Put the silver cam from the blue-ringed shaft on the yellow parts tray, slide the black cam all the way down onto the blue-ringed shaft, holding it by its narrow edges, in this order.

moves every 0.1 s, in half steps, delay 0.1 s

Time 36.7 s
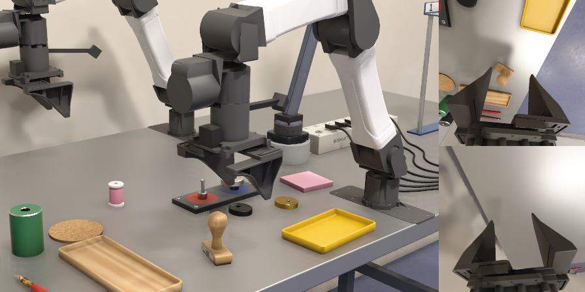C517 R414603627502600500566499425075 L512605517500600501567501425075

hold
L499502515498502501500
L496504540496506501495
L496506568496512501500
L494504590497518503497
L493506601495520504500
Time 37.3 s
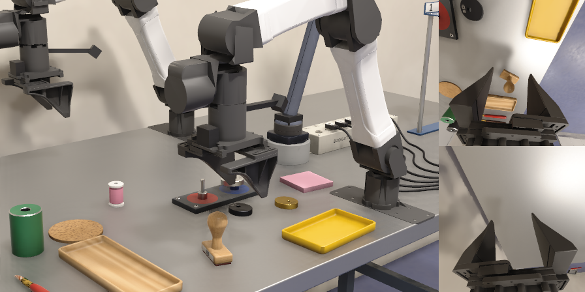C517 R414603627502600500566499425075 L511607528500600501560501420067

L496506602495520504497
L494508603496518501500
L493508601496518501496
L492510603496520501500
L496510602497520503497
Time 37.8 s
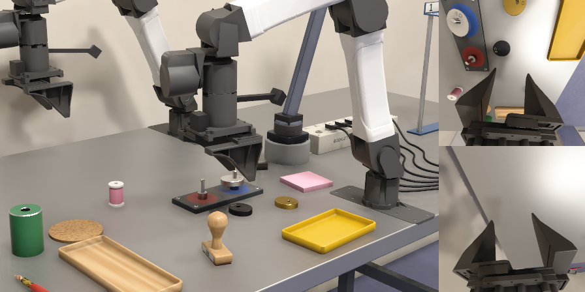C517 R414603627502600500566499425075 L509609551500600500547500412060

L496516602498520501500
L495524600497518499500
L495526594497516497500
L498526578497514497500
L500526558499510496500
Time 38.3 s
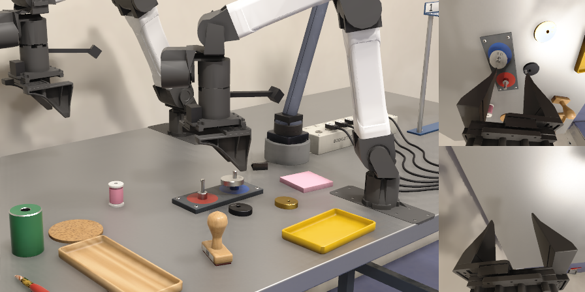C517 R414603627502600500566499425075 L507613576500600500532500405057

L502526538499506496500
L502520523
hold
L503510501497500499500
hold
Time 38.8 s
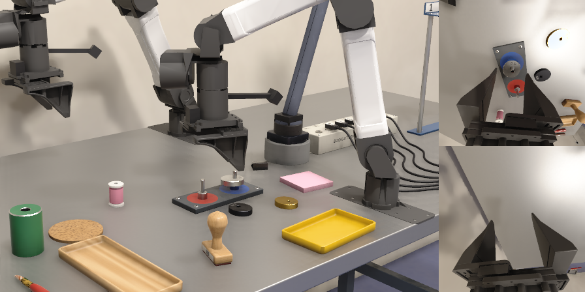C517 R414603627502600500566499425075 L507616583500600500528500404057

hold
L501508502
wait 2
L500510500
L494520496503504501500
L488530492505508502500
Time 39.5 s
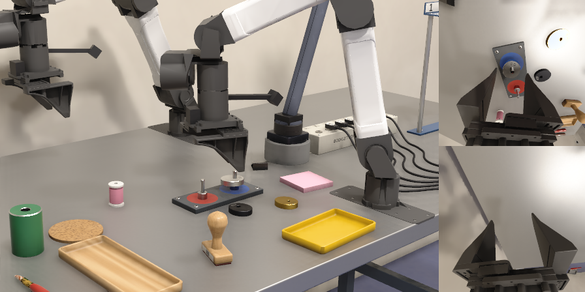C517 R414603627502600500566499425075 L507616583499600501529501404057

L491534493505508502500
L496534495503504501500
L501530497
L501526497
L504520499
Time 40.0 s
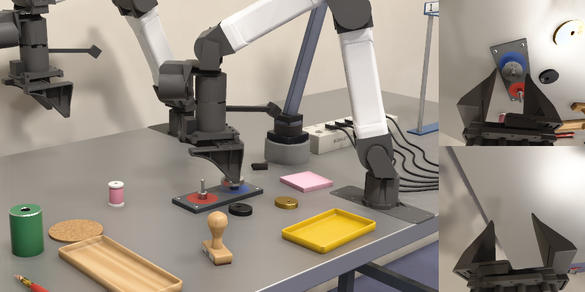C517 R414603627502600500566499425075 L505622582497600502524502403057

L504514499
hold
L502510499501502497460
L502510499501502497460
L502508499501502497460
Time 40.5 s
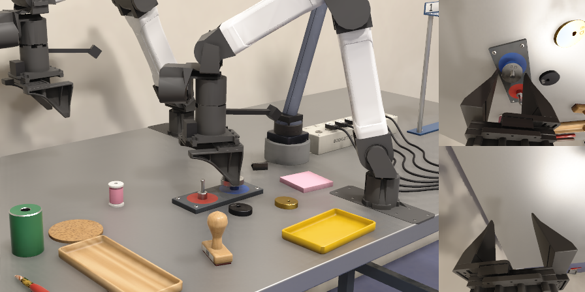C517 R414603627502600500566499425075 L505623582497600502524502403040

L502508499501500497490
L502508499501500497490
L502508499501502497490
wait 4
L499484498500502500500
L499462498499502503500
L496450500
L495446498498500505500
